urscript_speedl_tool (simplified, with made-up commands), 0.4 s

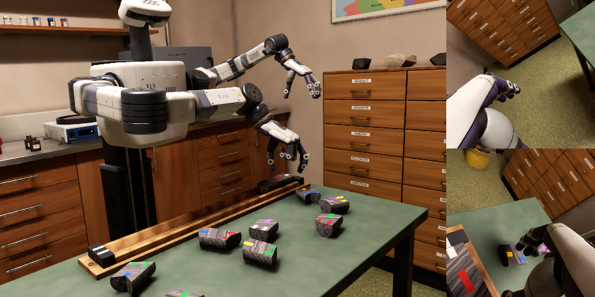R 162 270 972, 0 100 -1, 95 0 -30, 62, tips 15 8 124, 24 85 126, 6 85 126, -10 40 66, -21 39 59. L 283 100 1343, 0 100 0, -78 0 63, 96, tips 15 12 123, 21 -106 124, 4 -106 125, -13 -107 122, -28 -104 102. Base. Camera 366, -1 21 98, 100 6 0

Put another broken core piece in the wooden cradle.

right: speedl(in_tool([-0.059, 0.115, 0.030, 0.00, 0.01, -1.16]), a=5)
right: rq_move(91)
right: set_thumb([0.000, 0.000, 0.000])
right: set_index([0.000, 0.000, 0.000])
right: set_middle([0.000, 0.000, 0.000])
right: set_ring([0.000, 0.000, 0.000])
right: set_little([0.000, 0.000, 0.000])
left: speedl(in_tool([0.000, 0.000, 0.000, 0.00, 0.00, 0.00]), a=5)
left: rq_move(0)
left: set_thumb([0.000, 0.000, 0.000])
left: set_index([0.000, 0.000, 0.000])
left: set_middle([0.000, 0.000, 0.000])
left: set_ring([0.000, 0.000, 0.000])
left: set_little([0.000, 0.000, 0.000])
set_base([0.000, 0.000, 0.000])
